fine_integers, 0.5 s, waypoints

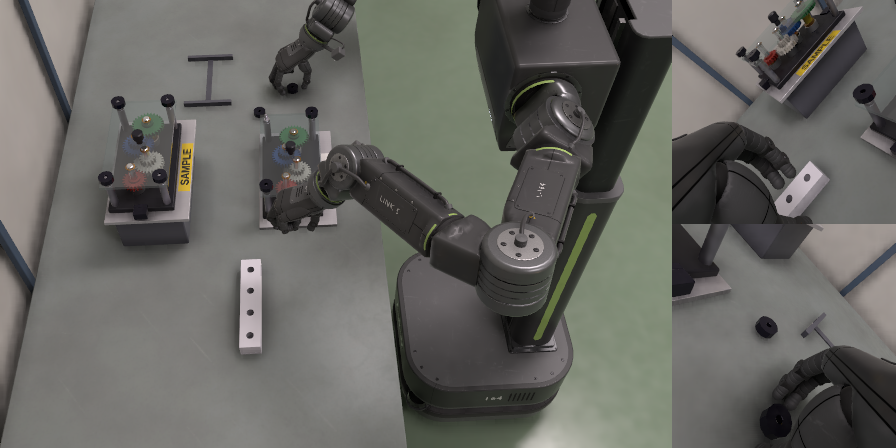R 483 -251 14, -1 0 -100, 98 18 -1, 37, tips 13 15 104, 20 64 106, 5 64 105, -9 34 55, -18 33 50. L 479 236 153, 0 0 -100, -98 18 0, 32, tips 13 -17 105, 20 -61 105, 5 -61 105, -9 -34 55, -18 -33 50. Base. Camera 457 1000 1173, -3 -60 -80, -100 5 0
48254,-25081,1420,-20117,-24089,85,3672,1269,1461,10435,2021,6393,10564,498,6394,10505,-864,3371,5527,-1774,3296,4970,47879,23629,15251,20143,-24099,-8,3188,1270,-1678,10458,1985,-6144,10543,476,-6108,10545,-872,-3420,5527,-1808,-3278,5006,0,0,0

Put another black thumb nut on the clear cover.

48308,-25141,1352,-20330,-23910,67,2651,1269,1962,10435,2021,5793,10564,498,5894,10505,-879,3380,5444,-1742,3298,4989,47900,23631,15258,20142,-24099,-8,3187,1285,-1684,10460,1974,-6118,10538,473,-6113,10542,-875,-3419,5526,-1781,-3281,5021,1,-8,-1
